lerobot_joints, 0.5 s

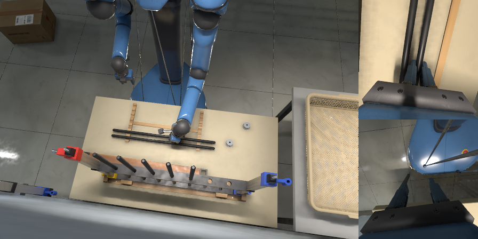R joints -5 -47 135 0 -92 0, 140 -209 638, -7 0 -100, -8 100 1, 54. L joints -8 2 97 16 -97 101, 444 102 623, 0 -28 -96, -100 0 1, 15. Torso joints 521. Base. Camera 820 217 2010, -33 -6 -94, -13 99 -2
{"right_j1.pos": -4.8, "right_j2.pos": -47.1, "right_j3.pos": 134.8, "right_j4.pos": 0.3, "right_j5.pos": -91.5, "right_j6.pos": 0.1, "right_grip.pos": 57, "left_j1.pos": -8.1, "left_j2.pos": 1.9, "left_j3.pos": 97.2, "left_j4.pos": 16.1, "left_j5.pos": -96.8, "left_j6.pos": 100.5, "left_grip.pos": 16, "t1.pos": 520.6, "forward.pos": 0.0, "left.pos": 0.0, "turn_left.pos": 0.0}

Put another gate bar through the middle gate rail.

{"right_j1.pos": -4.8, "right_j2.pos": -47.1, "right_j3.pos": 134.8, "right_j4.pos": 0.3, "right_j5.pos": -91.5, "right_j6.pos": 0.1, "right_grip.pos": 57, "left_j1.pos": -4.9, "left_j2.pos": 3.0, "left_j3.pos": 114.2, "left_j4.pos": 17.2, "left_j5.pos": -109.1, "left_j6.pos": 93.6, "left_grip.pos": 0, "t1.pos": 520.7, "forward.pos": 0.0, "left.pos": 0.1, "turn_left.pos": 0.0}
